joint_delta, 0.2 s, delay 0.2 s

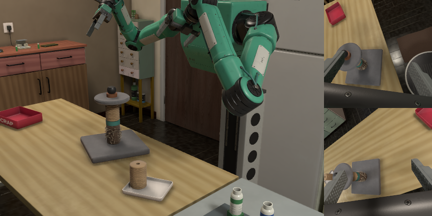R joints 6 68 31 132 -95 91 47, 459 -414 448, 64 24 -73, -8 -93 -37, 110. L joints 60 33 -29 144 -86 90 -15, 344 52 459, 9 -73 -68, -89 24 -37, 110. Torso joints 731. Base. Camera 1204 1216 659, -54 -78 -32, -82 57 0

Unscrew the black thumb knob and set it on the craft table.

R626423316449489536729500 L500500500500500500500500 B500500500
